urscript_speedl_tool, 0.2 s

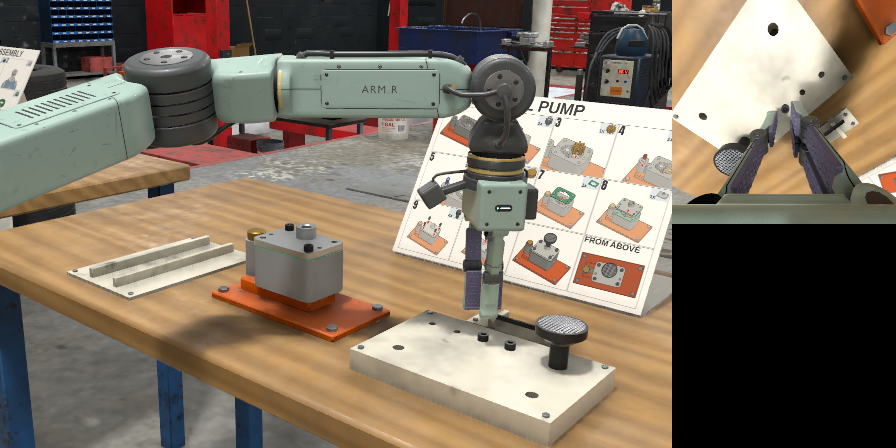R 180 341 875, 0 100 -1, -8 1 100, 17. Base. Camera 420, 0 28 96, 100 -1 0

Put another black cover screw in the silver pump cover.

speedl(in_tool([0.000, 0.007, 0.085, 0.00, 0.00, 0.00]), a=5)
rq_move(211)
set_base([0.000, 0.000, 0.00])
